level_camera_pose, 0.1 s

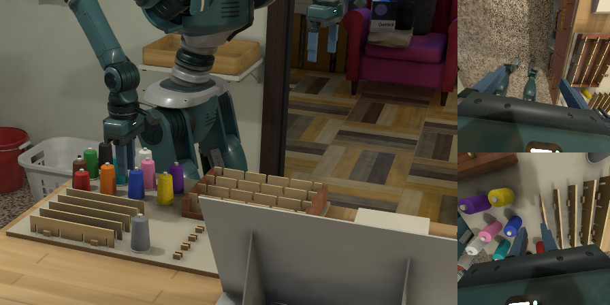R -210 657 1590, 3 100 -1, -32 0 -95, 28. L 249 448 1880, 0 100 0, -51 0 -86, 110. Base. Camera 772, 1 36 93, 100 -3 0
R448664647503600499468500405028 L562612720500600500449500414110 B500500500

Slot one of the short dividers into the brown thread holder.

R438667644501600500468500405028
